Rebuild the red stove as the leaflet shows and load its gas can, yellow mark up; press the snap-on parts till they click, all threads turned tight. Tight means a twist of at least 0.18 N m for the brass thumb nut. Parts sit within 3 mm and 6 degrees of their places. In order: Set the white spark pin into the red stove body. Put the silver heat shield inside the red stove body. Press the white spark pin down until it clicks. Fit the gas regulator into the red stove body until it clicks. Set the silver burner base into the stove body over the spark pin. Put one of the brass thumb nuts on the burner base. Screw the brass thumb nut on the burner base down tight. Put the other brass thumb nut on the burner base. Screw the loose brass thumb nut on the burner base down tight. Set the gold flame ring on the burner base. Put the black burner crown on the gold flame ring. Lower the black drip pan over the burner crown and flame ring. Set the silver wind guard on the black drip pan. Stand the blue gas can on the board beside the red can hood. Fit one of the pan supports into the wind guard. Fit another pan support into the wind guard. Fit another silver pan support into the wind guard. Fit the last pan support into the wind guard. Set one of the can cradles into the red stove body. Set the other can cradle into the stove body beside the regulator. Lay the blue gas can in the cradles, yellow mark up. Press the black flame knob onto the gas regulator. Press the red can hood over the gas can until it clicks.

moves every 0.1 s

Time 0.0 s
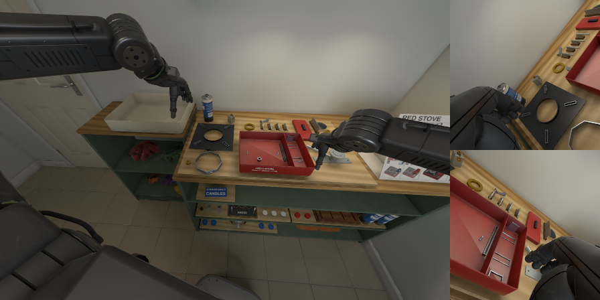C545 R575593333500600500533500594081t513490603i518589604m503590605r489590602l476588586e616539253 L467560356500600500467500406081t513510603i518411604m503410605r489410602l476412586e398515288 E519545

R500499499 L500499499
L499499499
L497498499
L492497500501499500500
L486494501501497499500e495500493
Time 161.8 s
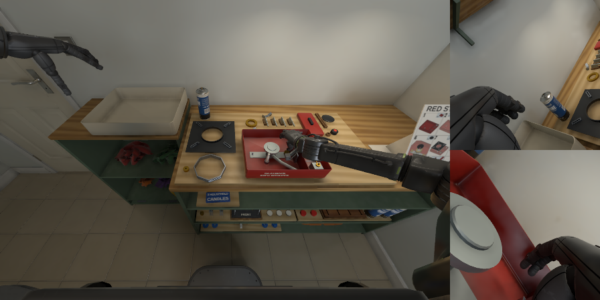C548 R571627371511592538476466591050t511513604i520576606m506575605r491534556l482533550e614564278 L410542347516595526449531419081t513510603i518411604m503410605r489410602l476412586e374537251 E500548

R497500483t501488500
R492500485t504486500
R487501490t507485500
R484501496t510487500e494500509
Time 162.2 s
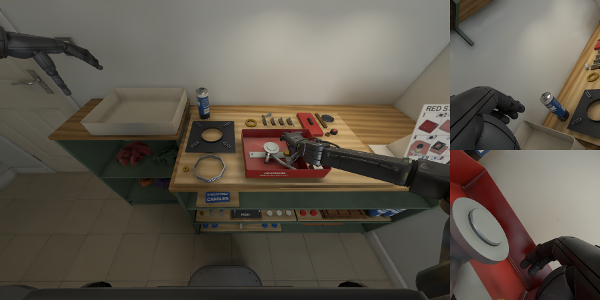C548 R569627366512592538476466591060t505503603i520576606m506575605r491534556l482533550e616565276 L410542347516595526449531419081t513510603i518411604m503410605r489410602l476412586e374537252 E500548

R484501504t511492500
R488500510t505500500
R493500514t500505501
R498499514t498507501
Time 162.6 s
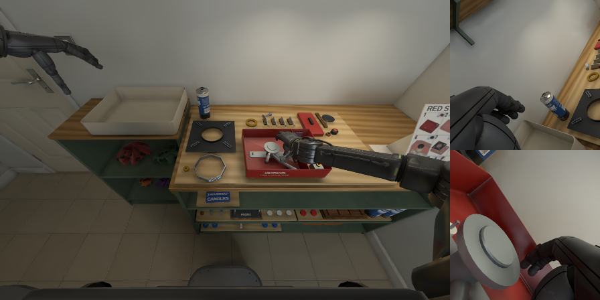C548 R565627368512592537476466591067t516496604i520576606m506575605r491534556l482533550e613564280 L410542347517595526449531419081t513510603i518411604m503410605r489410602l476412586e374537251 E500548

R504499514t497508501
R510499511t496507500
R514500506t494506500
R516500500
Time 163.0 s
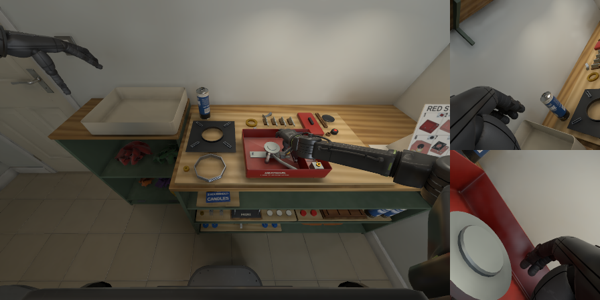C548 R567627373512592537476466591057t516506605i520576606m506575605r491534556l482533550e612564281 L410542347517595526449531419081t513510603i518411604m503410605r489410602l476412586e375537252 E500548

R515500493t493500500
R513500488t496497500
R509500484t496494500
R503500482t498491500
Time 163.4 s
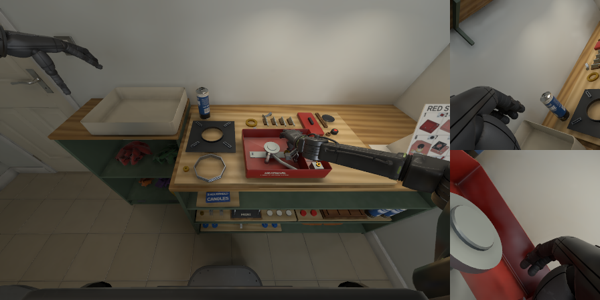C548 R571626370512592538476466591051t509512605i520576606m506575605r491534556l482533550e614564278 L410542347517595526449531419081t513510603i518411604m503410605r489410602l476412586e374537251 E500548

R497500483t501489499
R491501486t504488499
R487501491t506489499
R484501497t509492500
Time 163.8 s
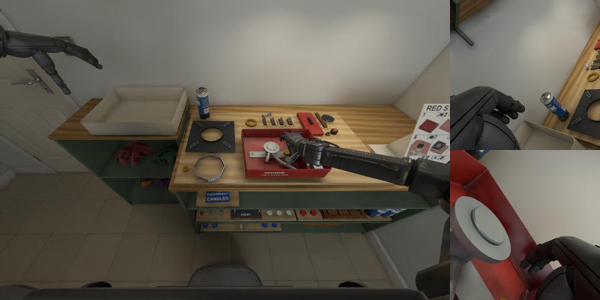C548 R569627366512592538476466591063t507500603i520576606m506575605r491534556l482533550e615564276 L410542347516595526449531419081t513510603i518411604m503410605r489410602l476412586e374537252 E500548

R485499504t509497500
R488499509t507501501e489499515
R493499513t504503501
R499499515t501504501
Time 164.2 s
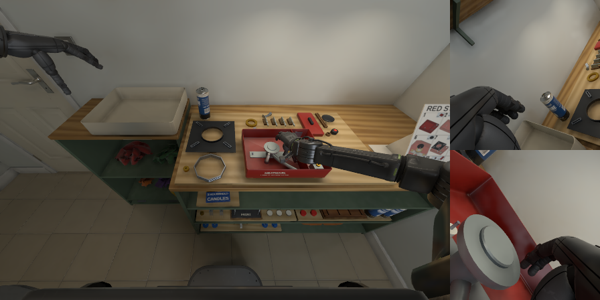C548 R565627368512592537476466591066t516497604i520576606m506575605r491534556l482533550e613564280 L410542347516595526449531419081t513510603i518411604m503410605r489410602l476412586e374537252 E500548

R505499514t498505500
R510499511t496505500
R513500505t494505500
R515500500t493503500
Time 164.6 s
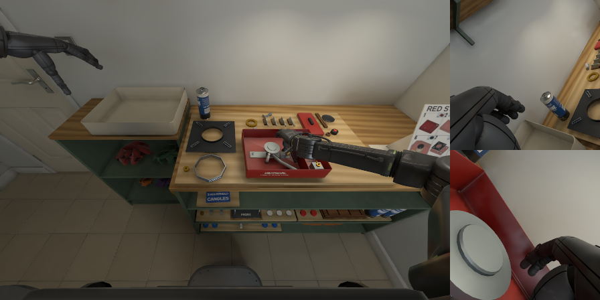C548 R567627373512592537476466591059t518504604i520576606m506575605r491534556l482533550e612564281 L410542347517595526449531419081t513510603i518411604m503410605r489410602l476412586e374537251 E500548

R515500493t492501500
R514501488t492497500
R510501484t493494500
R504501482t495490499
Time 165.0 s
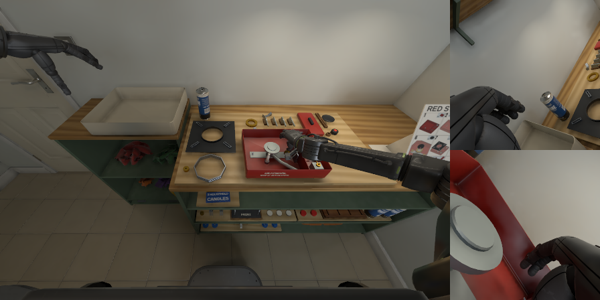C548 R571627370512592538476466591051t510512605i520576606m506575605r491534556l482533550e614564278 L410542347517595526449531419081t513510603i518411604m503410605r489410602l476412586e374537251 E500548

R498500482t499488499
R491500485t502487499
R487500491t505489500
R485500497t508493500
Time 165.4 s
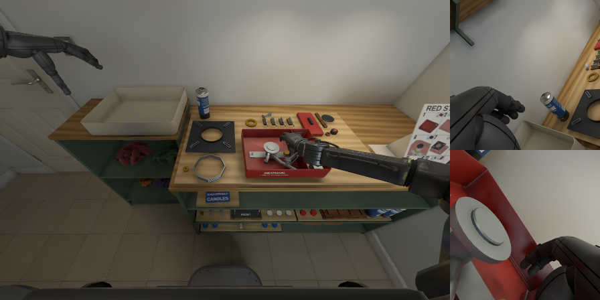C548 R569627366512592538476466591064t507499604i520576606m506575605r491534556l482533550e615564276 L410542347516595526449531419081t513510603i518411604m503410605r489410602l476412586e374537252 E500548

R486500504t507498500
R488500509t507502501
R493500513t504503501
R498499515t502505501e491498512
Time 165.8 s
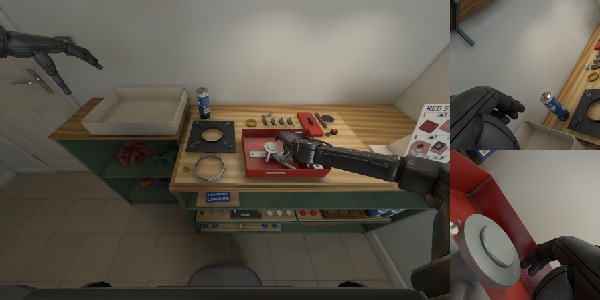C548 R565627369512592537476466591067t515496604i520576606m506575605r491534556l482533550e613565280 L410542347516595526449531419081t513510603i518411604m503410605r489410602l476412586e374537252 E500548

R505499514t500506500e494497508
R510499511t498507500e497498504
R513499505t495506500e501498499
R516500500t494503500e503498497
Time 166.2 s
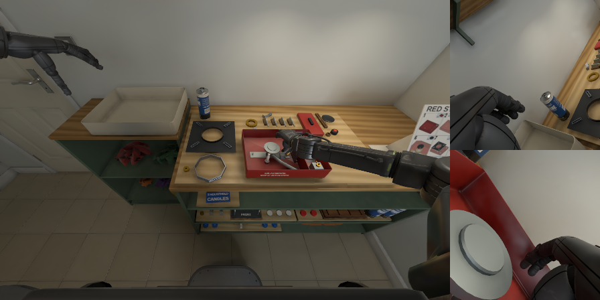C548 R567627373511592537476466591059t519504604i520576606m506575605r491534556l482533550e612565281 L410542347517595526449531419081t513510603i518411604m503410605r489410602l476412586e374537251 E500548

R516500494t492501500
R514500488t491498500
R509501484t492494500
R504501481t494491500
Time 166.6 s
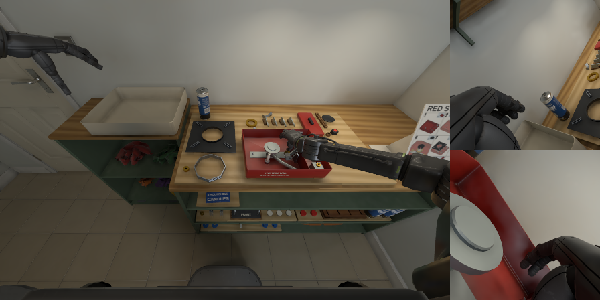C548 R571627371512592538476466591051t512512604i520576606m506575605r491534556l482533550e614564278 L410542347517595526449531419081t513510603i518411604m503410605r489410602l476412586e374537251 E500548

R499501479t498488500
R494501479t502486499
R494501484t506486499
R496500491t507490499
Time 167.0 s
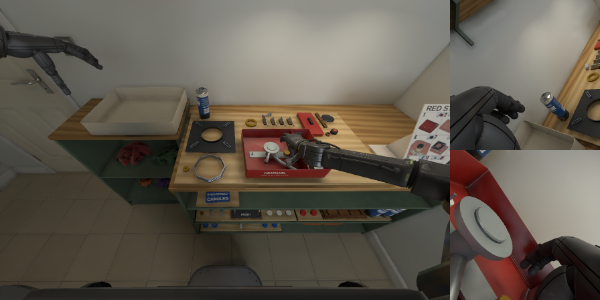C548 R570627365512592538476466591062t508501604i520576606m506575605r491534556l482533550e616564275 L410542347516595526449531419081t513510603i518411604m503410605r489410602l476412586e374537252 E500548

Rt504500500
Rt502504501
Rt501506501
hold
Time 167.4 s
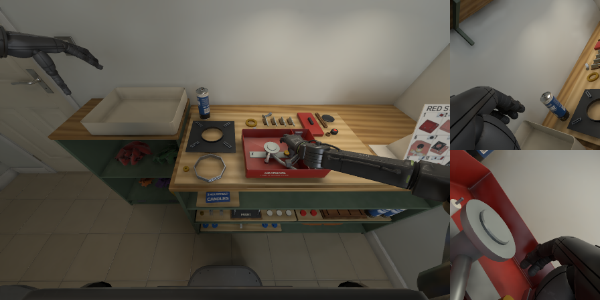C548 R569627364512592538476466591062t512501604i520576606m506575605r491534556l482533550e617564274 L410542347516595526449531419081t513510603i518411604m503410605r489410602l476412586e374537252 E500548

R500500498498497499500t501506500i500495500m500494500
R501502497494492496500t500510500i500490500m500489500
R501504496490488494500t500512500i500489500m500488500
R501504496488485493500t500503500i499500500m500499500
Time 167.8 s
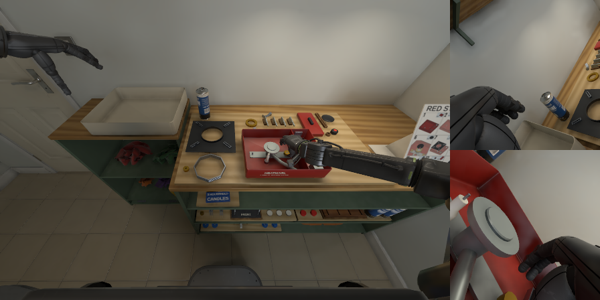C548 R570628363512594533468472591045t513510604i520568606m506566605r491534556l482533550e616562275 L410542347516595526449531419081t513510603i518411604m503410605r489410602l476412586e374537252 E500548

R501504496487483493500t500506500i499500500m500500499r500500499l501500499
R501504496487482493500t501508499i500499500m500499499r500500497l501500498
R502504496487483493500t501513498i500492499m500493498
R502503496487484493500t499500500i501499500m500499501r500500501l500500501e487475516
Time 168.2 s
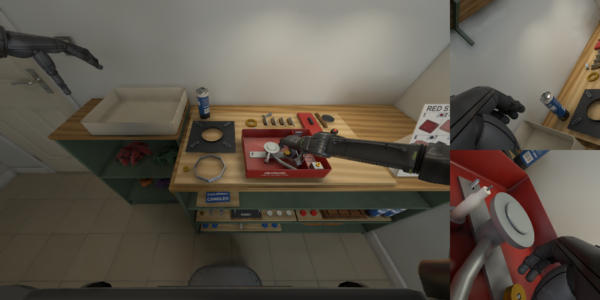C548 R570630362514596522450487586038t513516604i520567606m506566605r492534554l482533549e614554279 L410542347516595526449531419081t513510603i518411604m503410605r489410602l476412586e374537252 E500548

R502502497490487494500t499498501i501500500m500501501
Rt499501500i500499500m500501501r500500501l500500501
R500500498t501509499i499495499m500496499r500500498l500500498
Rt500499500i500498500m500498500r500500501l500499500
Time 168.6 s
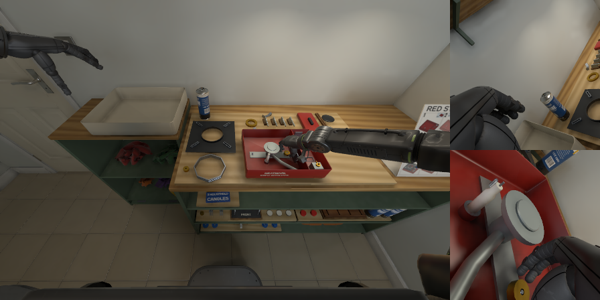C548 R570631361518597514439500579032t513519604i520563605m506564605r492534555l482533549e611549282 L410542347516595526449531419081t513510603i518411604m503410605r489410602l476412586e374537251 E500548

Rt500497500r500500501l500500501
Rt500494501
Rt500502500i500498500m500498500
Rt500504500i500495500m500495500
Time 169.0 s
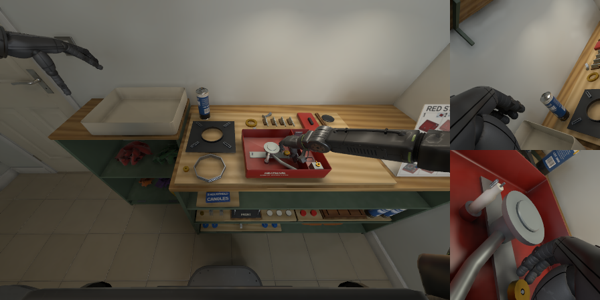C548 R570631361518597514439500579034t513516605i520563605m506562605r492534556l482533550e611549283 L410542347516595526449531419081t513510603i518411604m503410605r489410602l476412586e374537251 E500548

Rt500505500e500503500
R500500499t500504500i500495500m500495500
Rt500504500i500495500m500495500
Rt500499500i500495500m500495500
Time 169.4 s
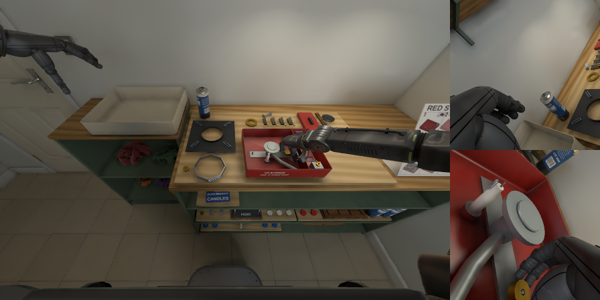C548 R570630361518597514439500579023t513521605i520557605m506556605r492534556l482533550e612549282 L410542347516595526449531419081t513510603i518411604m503410605r489410602l476412586e374537252 E500548

Rt500499500i500495500m500495500
Ri500494500m500500499
Rt501508498i499497499m500497498l500500499
Rt502520494i498493497m499493496r500500498l500500498
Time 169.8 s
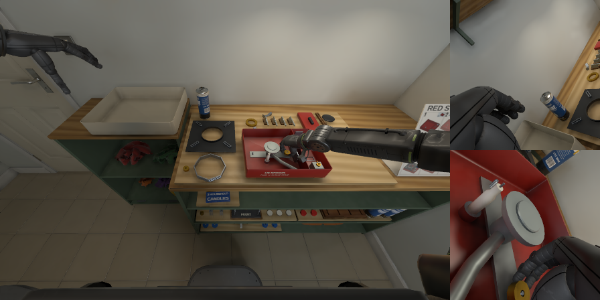C548 R570630361518597514439500579020t513521604i520553606m506554605r492534556l482533550e612549282 L410542347517595526449531419081t513510603i518411604m503410605r489410602l476412586e374537251 E500548

Rt502524492i498492496m499490496l501500498
Rt502521494i499491497r500500497l501500498
Ri499490497l501501498
Rt501519494r500500498
R500499499499501500500t500519494r500500498l500500498
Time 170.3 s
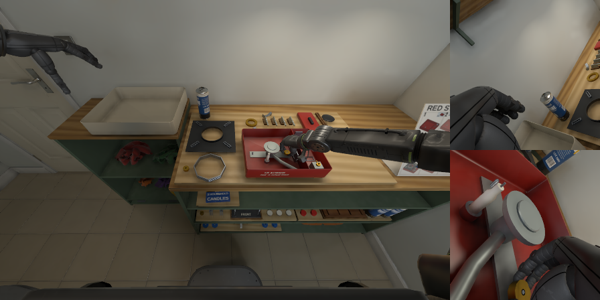C548 R570630361518597514439500579018t514523604i520553605m505554605r492534552l482534547e612549282 L410542347516595526449531419081t513510603i518411604m503410605r489410602l476412586e374537252 E500548

R500499499499508500500e501509500
R500499500500516500500r500500498l500500498
R500499500501522500500
R500499500501524500500r500500498l500501498
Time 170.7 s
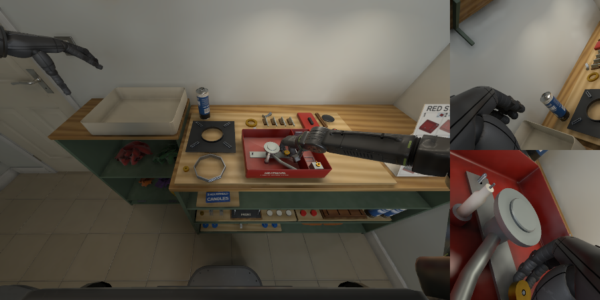C548 R570631361520597510454501589017t511523604i520552605m505554605r492534550l482534545e612553282 L410542347516595526449531419081t513510603i518411604m503410605r489410602l476412586e374537252 E500548

R500499500501524500500
R501499500500524500500
R501499500500524500500t504520493i498492497r500501498l500501499
R501499500500525500500e490503511
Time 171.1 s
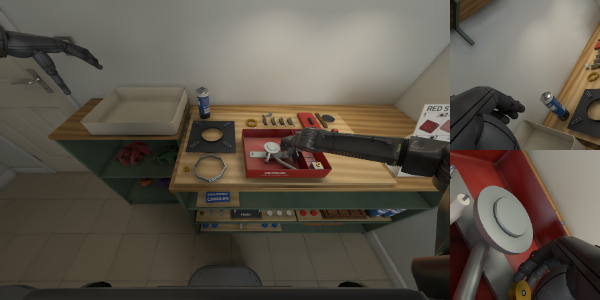C548 R570631361522597504481501598017t511523604i520552605m505554605r492534548l482535544e611556284 L410542347517595526449531419081t513510603i518411604m503410605r489410602l476412586e374537251 E500548

R501499500500525500500t505523492i498491497m500489496
R501499500500524500500t506525491i498489496m500487495r500501499
R501499500500524500500t506528489i498488495m499486494
R501499499500524500500m499485494e486500514
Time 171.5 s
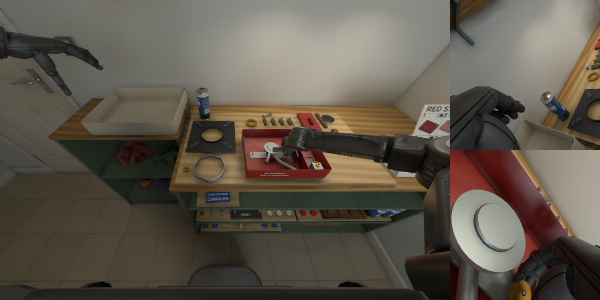C548 R570631361522598497510501600016t510524604i520551605m506555605r492535547l482535543e607557287 L410543347517595526449531419081t513510603i518411604m503410605r489410602l476412586e374537251 E500548

R501499499500525500500t507527489r500501500
R502499499500523499500e483496516
R502499499500516499500
R502499498500509499500
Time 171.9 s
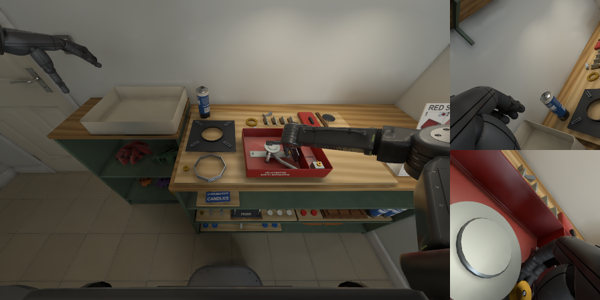C548 R570630361521597492533500594016t509524604i521551604m507555605r492536547l482535543e603555292 L410541347517595526449531419081t513510603i518411604m503410605r489410602l476412586e375536251 E500548

R502499498t509527488m497484493
hold
hold
Rt505514496i498495498m500491497
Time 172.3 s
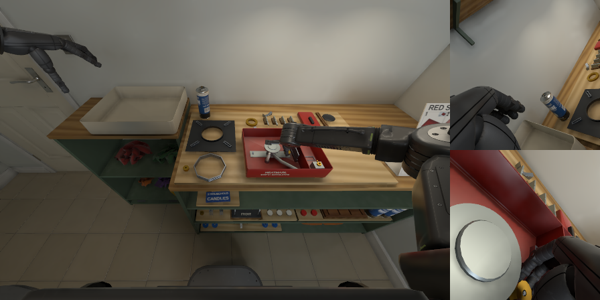C548 R570630361521597492535500594016t511524604i520551604m505555605r492536547l482535543e602555292 L410541347517595526449531419081t513510603i518411604m503410605r489410602l476412586e375536251 E500548

Rt499500500i500499500m502499500
Rt499499500i500501500m502501500
Rt499498500i500501500m501501500
Rt500498500i500502500m500502500
Rt500498500i500502500m500502500
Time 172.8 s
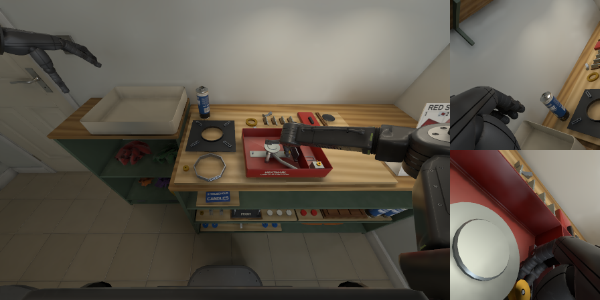C548 R570630361521597492535500594022t510521604i521554605m507558606r492536547l482535543e602555293 L410541347517595526449531419081t513510603i518411604m503410605r489410602l476412586e374536252 E500548

Rt501493500i500508500m499507499r500500501l500499502
Rt502494500i499509500m499505499r500498505l500499503
Rt502496500i499509500r500499504l500498504
Rt502499500i499503500l500499502
